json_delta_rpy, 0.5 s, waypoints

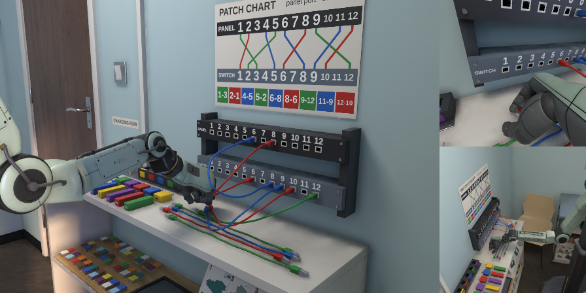R 157 665 32, -27 44 -86, 85 53 0, 12, tips 20 34 148, 20 78 150, 8 52 89, -13 48 79. Base. Camera 698 -254 411, -45 87 -20, 89 45 0

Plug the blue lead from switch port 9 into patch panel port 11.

{"arm": {"position": {"x": 4.9, "y": 9.1, "z": -12.5}, "rotation": {"roll": 0.1, "pitch": 0.0, "yaw": 0.0}, "thumb": {"thumb_x": 0.1, "thumb_y": 0.4, "thumb_z": 0.1}, "index": {"index_x": -0.3, "index_y": -0.3, "index_z": -0.1}, "middle": {"middle_x": -0.4, "middle_y": 0.3, "middle_z": -0.2}, "ring": {"ring_x": 0.0, "ring_y": 0.0, "ring_z": 0.1}}}
